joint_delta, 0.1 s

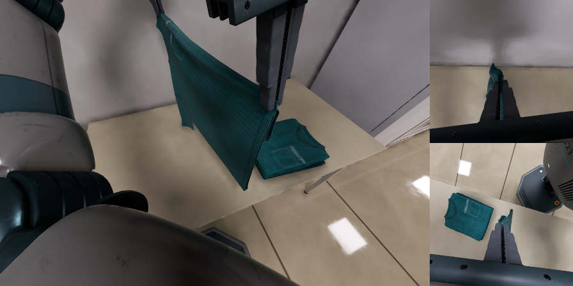R joints 134 5 -78 108 -48 101 54, 336 39 497, 13 -18 -98, -79 58 -21, 4. L joints 119 52 -88 66 86 -102 67, 702 534 498, 32 10 -94, 79 -58 21, 6. Torso joints 678. Base. Head 25 52. Camera 123 35 636, 55 26 -79, 42 -91 0

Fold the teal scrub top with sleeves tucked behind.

R500500499500500501500497 L500500499502500501502501 T525 B500500500 E500500
